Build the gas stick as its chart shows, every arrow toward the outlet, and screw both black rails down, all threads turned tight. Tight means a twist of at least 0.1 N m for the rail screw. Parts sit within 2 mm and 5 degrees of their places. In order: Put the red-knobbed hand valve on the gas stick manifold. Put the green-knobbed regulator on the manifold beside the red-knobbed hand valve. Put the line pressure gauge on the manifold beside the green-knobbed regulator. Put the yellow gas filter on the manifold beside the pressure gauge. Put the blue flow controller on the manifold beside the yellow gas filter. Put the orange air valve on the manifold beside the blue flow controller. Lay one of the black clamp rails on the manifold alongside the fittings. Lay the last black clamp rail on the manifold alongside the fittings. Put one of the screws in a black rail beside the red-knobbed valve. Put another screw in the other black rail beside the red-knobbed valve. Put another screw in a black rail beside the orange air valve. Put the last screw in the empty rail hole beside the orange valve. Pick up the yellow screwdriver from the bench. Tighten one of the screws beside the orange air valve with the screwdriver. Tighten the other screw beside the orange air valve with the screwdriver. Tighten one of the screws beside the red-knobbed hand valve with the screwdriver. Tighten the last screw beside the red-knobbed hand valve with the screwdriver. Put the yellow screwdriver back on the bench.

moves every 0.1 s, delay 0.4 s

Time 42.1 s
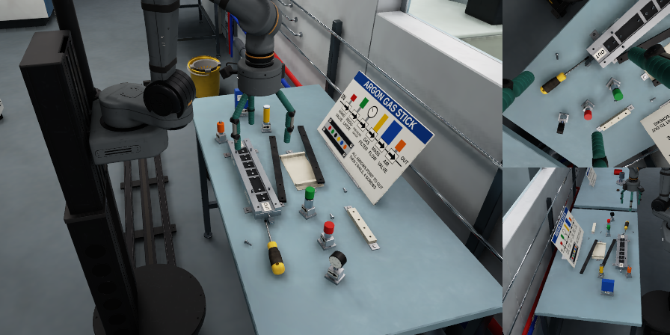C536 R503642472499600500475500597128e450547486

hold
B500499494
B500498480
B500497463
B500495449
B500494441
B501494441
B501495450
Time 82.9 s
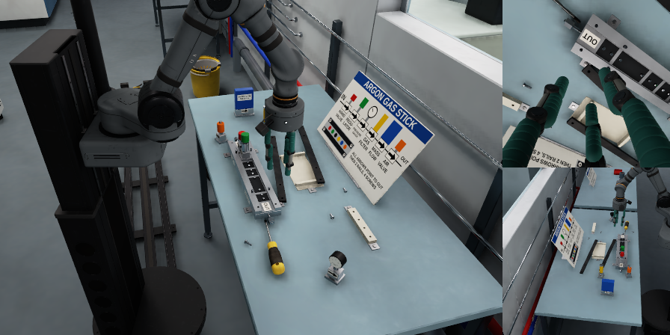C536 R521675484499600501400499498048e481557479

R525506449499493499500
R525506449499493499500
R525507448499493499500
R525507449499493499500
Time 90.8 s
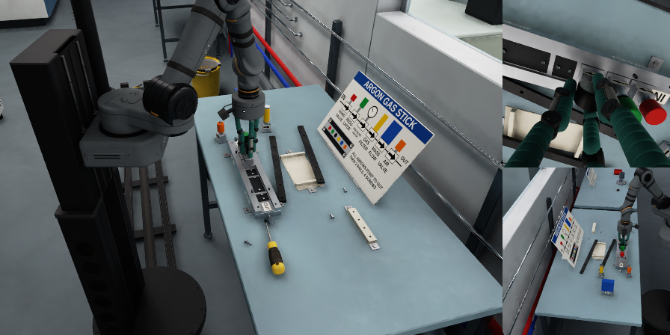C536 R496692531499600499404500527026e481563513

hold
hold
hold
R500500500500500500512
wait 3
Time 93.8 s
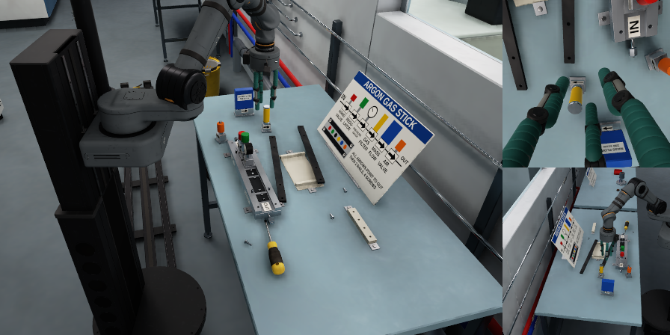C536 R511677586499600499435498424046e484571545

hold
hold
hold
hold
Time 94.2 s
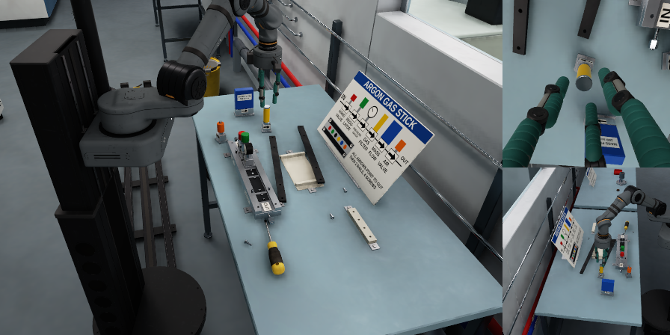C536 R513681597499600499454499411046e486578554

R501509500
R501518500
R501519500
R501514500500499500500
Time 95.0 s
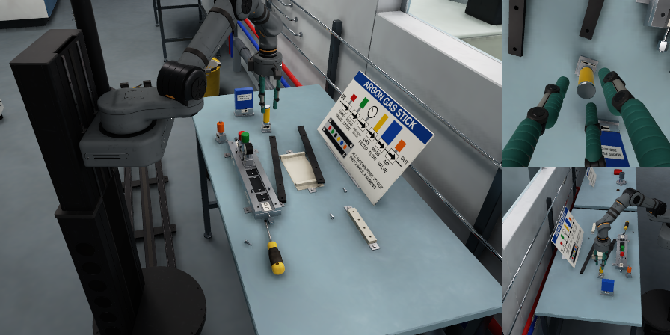C536 R514688597500600499454499411046e487582555

R500500500500500500460
R500500500500500500460
R500500500500500500460
hold
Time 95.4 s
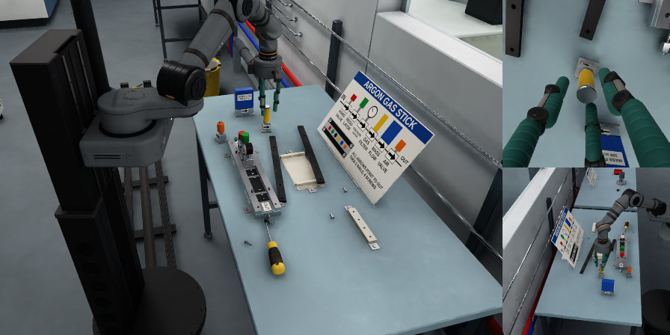C536 R514690597500600500455500411046e487583556

hold
hold
hold
hold
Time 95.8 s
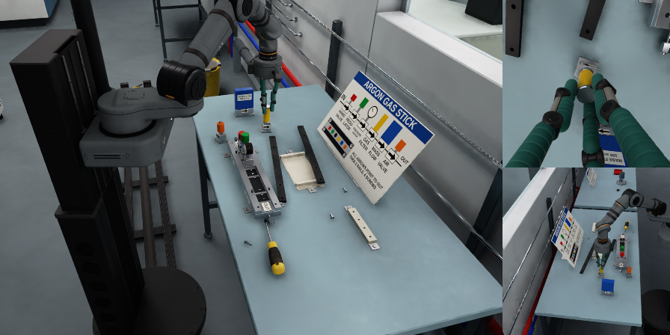C536 R514690597500600500455500411024e487583556

hold
R500489500
R499476498500501500500
R498463488500506500500
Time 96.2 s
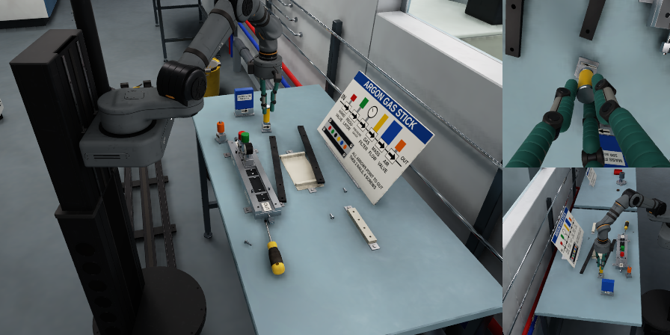C536 R514690597500600500455500411023e487583556

R495457476500512500500
R492463460501520499500
R490473448501526499500
R489478443500528500500
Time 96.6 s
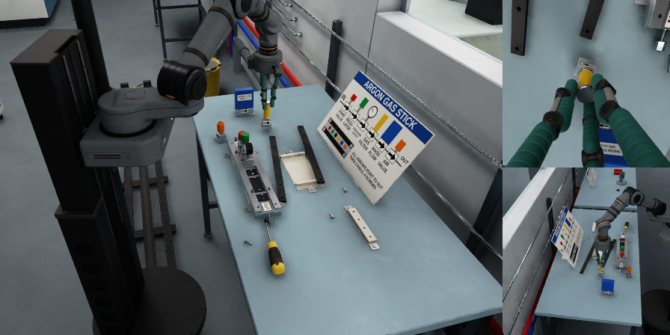C536 R514683597500600499454499411023e486580554

R488478444500529500500
R488479445500529500500
R488479444500529500500
R488478443501529500500
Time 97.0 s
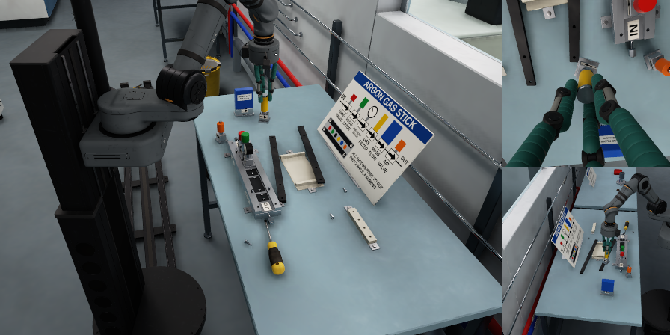C536 R510668578502600501428503431023e481565538

R489478443501529500500
R489479443501529500500
R489481445501528500500
R490492449501526500500
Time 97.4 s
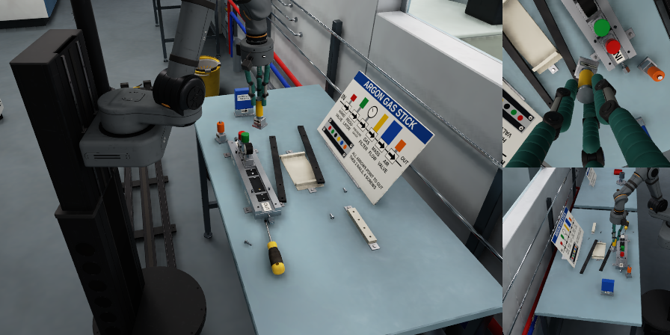C536 R505659554505600501405505468023e472554516

R491508456501523500500
R496531475500514500500
R500549493e525507515
R501551501e531513521
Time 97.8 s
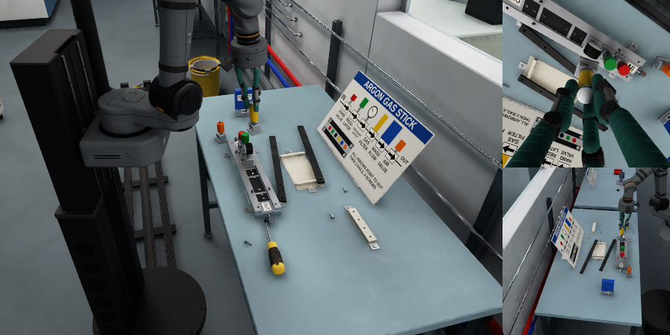C536 R500650529507600502401506511023e460548493

R500544501e526517520
R500531500
R500520501
R500510502
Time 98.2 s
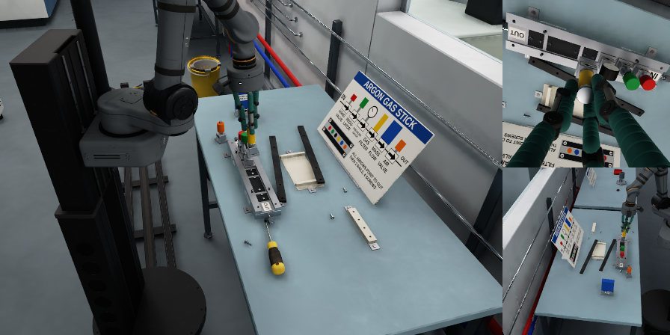C536 R498666520507600501404506528023e461548490

hold
hold
hold
hold
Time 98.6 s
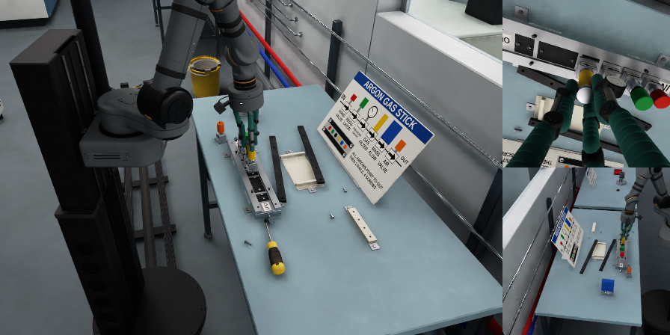C536 R498679520507600501404506528023e470554497

R500500501500500499500
R499502501
R499503501
R499503500501499500500
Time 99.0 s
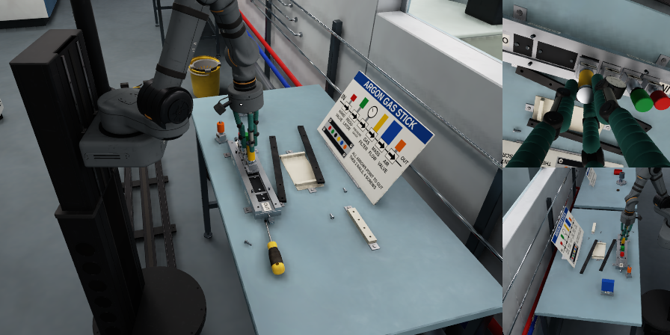C536 R498679520507600501404506527023e470555498

R499501500
R498500499500500500500e498503498
R500500500499500502500e502504500
R503500501499500504500e507505501
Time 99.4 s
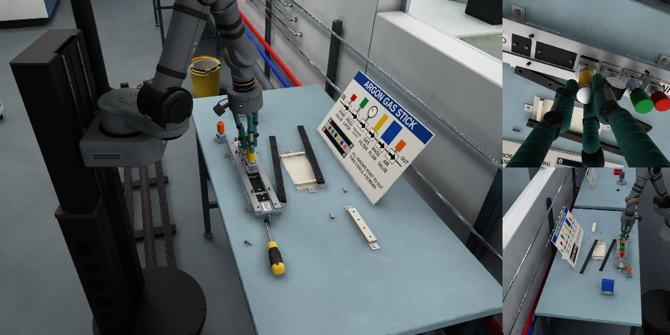C536 R497680521508600502404507527023e471555499

R504501502499500505500e510503504
R503502502500500503500e509503505
R502503501500500501500e505503503
R501503500e503504502
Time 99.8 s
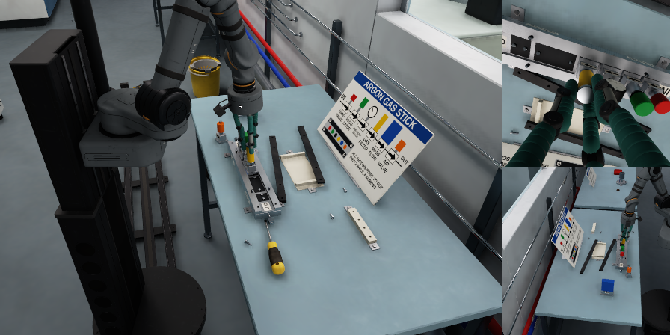C536 R497681521505600501404505527023e471556498

R501502500e502502502
Re501501501
R500499500
hold
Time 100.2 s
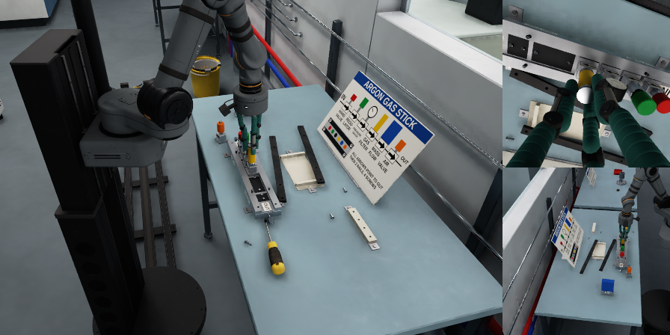C536 R499683521501600500404501527023e475557500

hold
hold
hold
hold
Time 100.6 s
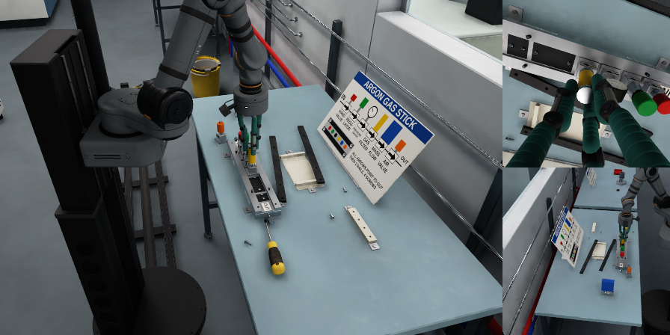C536 R499683521501600500404501527023e475558500

R501499500500500500513
R501500500
hold
hold
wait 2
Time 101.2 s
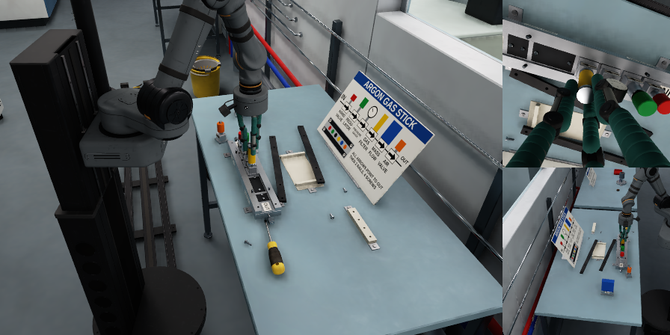C536 R499683521501600500404501527023e475558500

R499489500
R499476501500499500500
R498468511500494500500
R498467524499488500526
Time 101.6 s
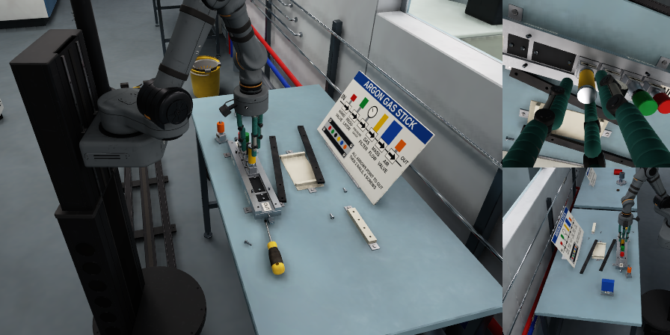C536 R499683521501600501404501527036e475558500

R497480542499479500500
R496496555499471501500
R496504561499468501500
R496505561500467500500
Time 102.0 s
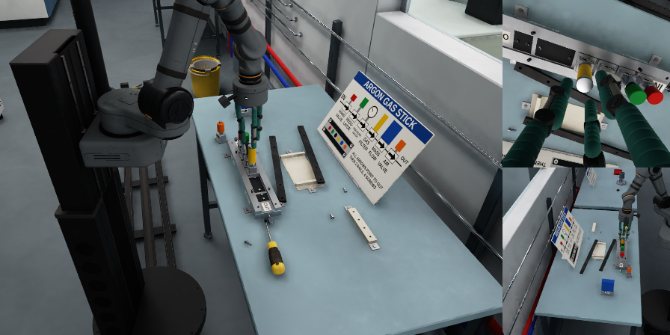C536 R499674523501600501403501523036e470554497

R495505560500468500500
R494504560500468500500
R495504561501468500500
R496504560501468499500
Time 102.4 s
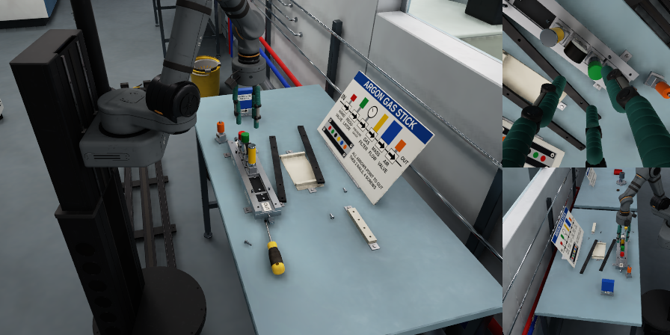C536 R497669545500600500401500484059e471555510

R496504559501468499500
R495504560501468500500
R496505560501468500500
R496505560501468499500
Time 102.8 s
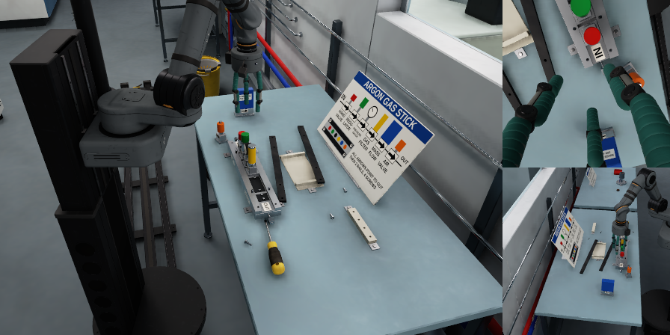C536 R496671571500600499421499438062e474561530

R496504560501469499500
R496504558501469499500
R497505552501472499500
R498506543501477499500
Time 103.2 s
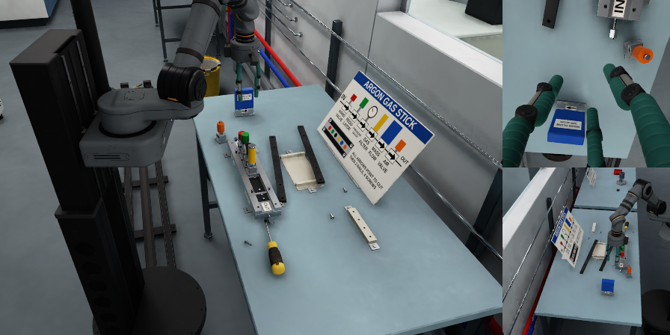C536 R494674598499600499460499408062e474570551

R499509528501485499500
R500512514501493500500
R501508505
hold
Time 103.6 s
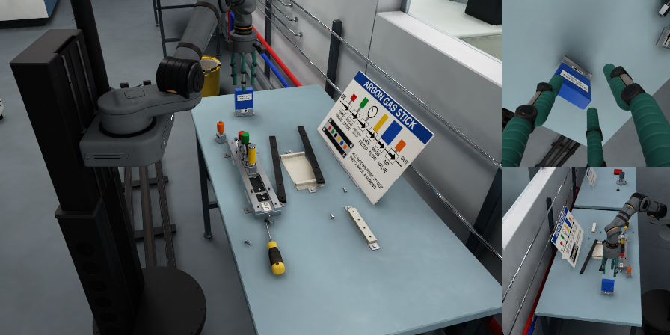C536 R492676623500600499505499400062e473582571

R500499500501500499500
hold
hold
R501508500
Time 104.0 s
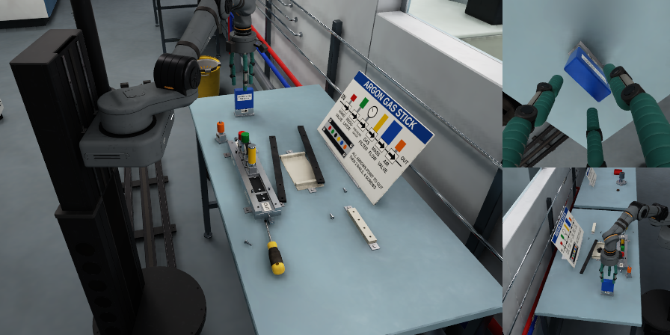C536 R492680631499600499520499402062e472588579

R501517501500499501500
R500522501
R500523501
R500519500
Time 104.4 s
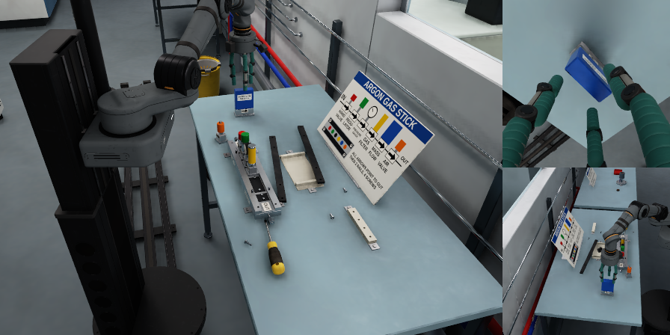C536 R492680631500600500520500402062e472588578

R500512500
R500506500
hold
hold
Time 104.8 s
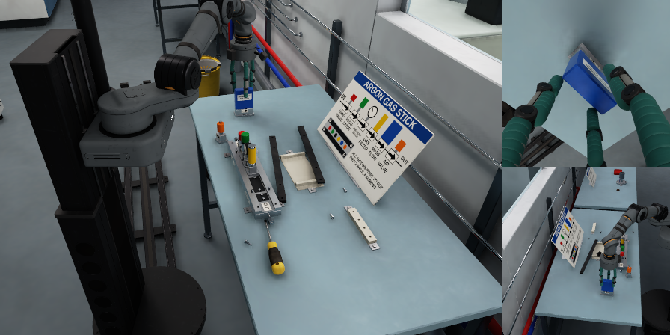C536 R492689631499600499520499402062e473593580

R500500500500500500460
R500500500500500500460
R500500500500500500460
R500500500500500500460
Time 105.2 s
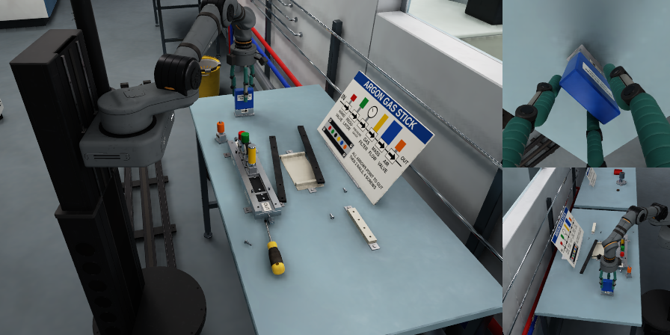C536 R492692631499600500520500402062e473595580

R500500500500500500460
R500500500500500500460
R500500500500500499490
R500500500500500499490
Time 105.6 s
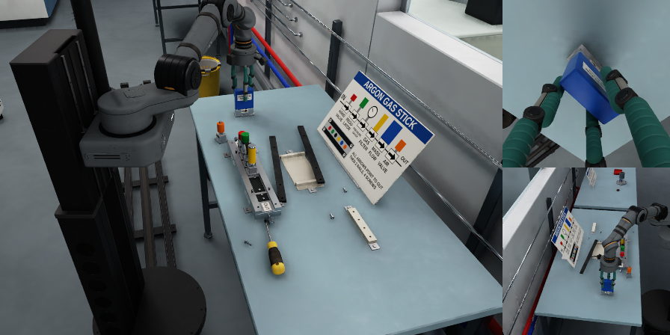C536 R492692631499600500520500402048e473595580

R500500500500500500490
hold
hold
hold
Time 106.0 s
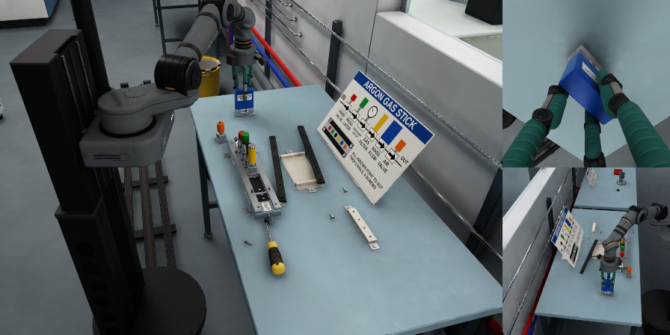C536 R492692631500600500520500402039e473594580

R501489497500501500500
R501478491500503500500
R503471474500509500500
R503470457500515500500
R505472446500518499500e504465453
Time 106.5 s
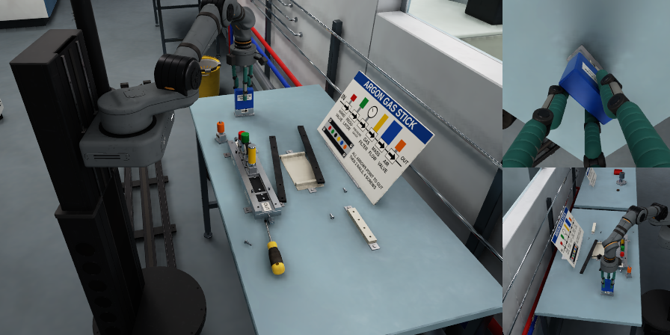C536 R492692631500600500520500402039e473594580

R506475443500519500500
R505477443500519500500
R505477444499520500500
R504477444499520500500
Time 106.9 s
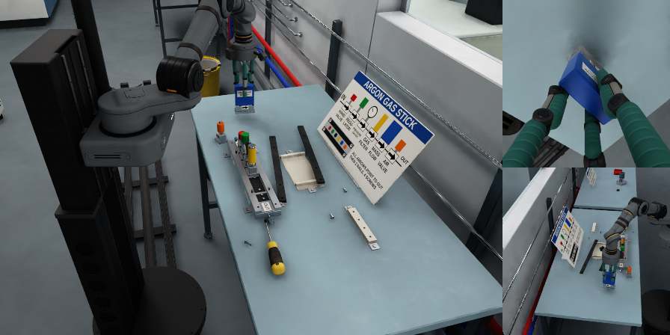C536 R493682621501600500507500400039e474583570

R505478443500520500500
R506478443500519500500
R506477443500519500500
R505477444500520500500
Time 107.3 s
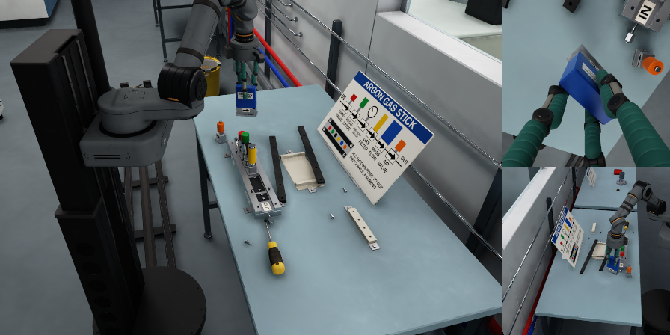C536 R495673596502600501478501402039e474569547

R505477444500520500500
R505478443500520500500
R506478443500519500500
R506477443500519499500
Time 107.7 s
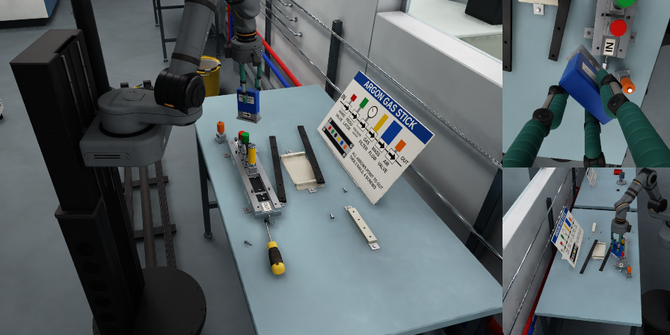C536 R498664571504600501450503413039e471558525

R506477444501520499500
R505478444501520500500
R505478443501520500500
R506479443501520499500
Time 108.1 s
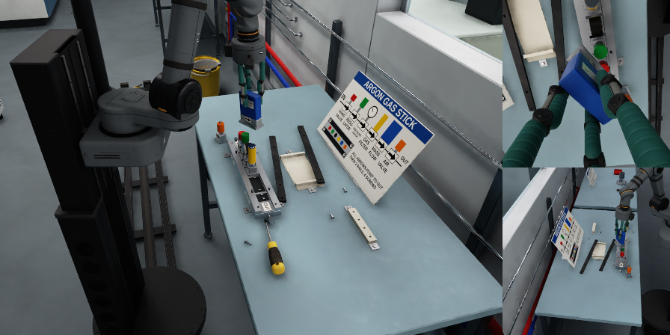C536 R500654546505600502427504432039e466551503

R506486446500519499500
R504512464500513500500
R503541483500506500500
R503555495499502500500
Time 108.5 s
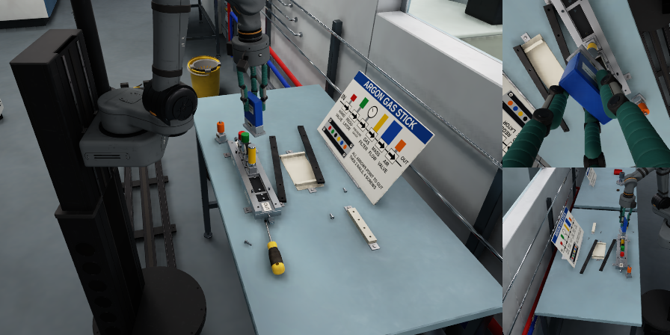C536 R502645522506600502410506457039e456547484

R502555500
R500549500
R500541500e530516515
R500529501e521515510
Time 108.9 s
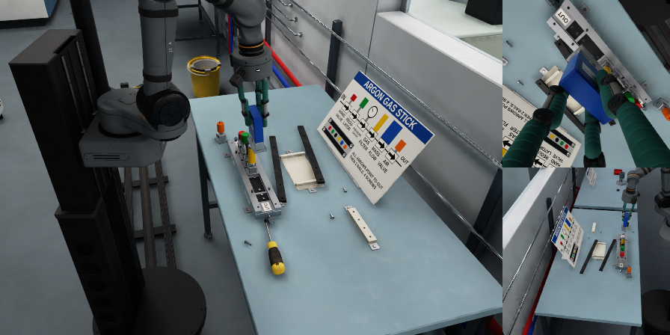C536 R503651505508600503403508476038e453547478

R500518501e513510507
R500508501e507505504
Re502503501
hold
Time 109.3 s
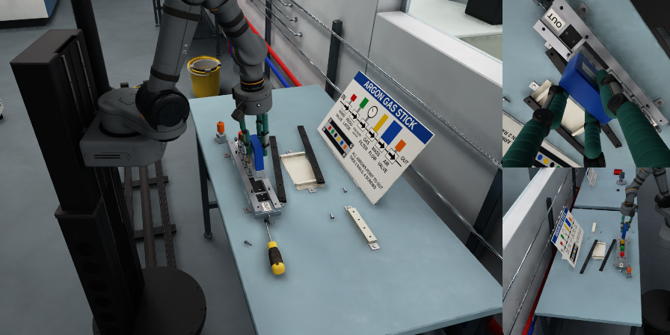C536 R503674505507600502403508476038e468552486

hold
hold
R500500501
R499502501500500501500
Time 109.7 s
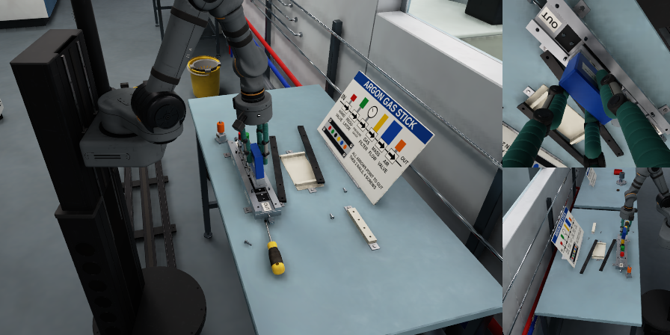C536 R503680505507600502403508476038e472555488

R499503502
R499503502
R499502501499500500500
R499501500
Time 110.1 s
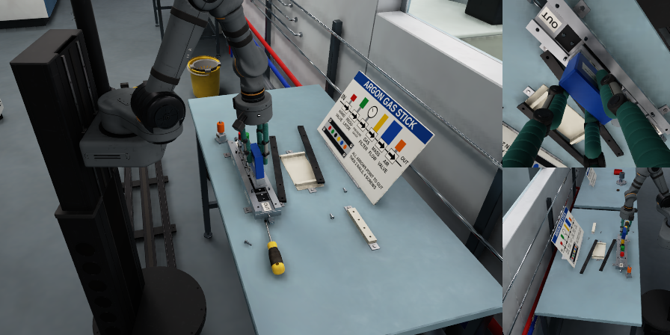C536 R503680505507600502403508476038e472555488

R498500500
R498499499500500501500
R500499499500500503500
R503499501499500505500
